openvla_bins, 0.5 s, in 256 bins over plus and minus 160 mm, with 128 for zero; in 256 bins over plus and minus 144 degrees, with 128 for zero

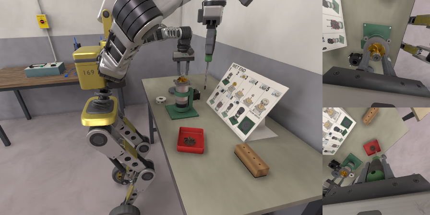R 158 -192 569, 2 87 49, -34 46 -82, 32. L 121 -192 979, 2 87 49, -100 6 -6, 34. Base. Camera 565, -2 -87 -49

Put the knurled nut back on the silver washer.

128 128 128 128 128 128 53 128 128 128 127 79 100 79 128 128 128
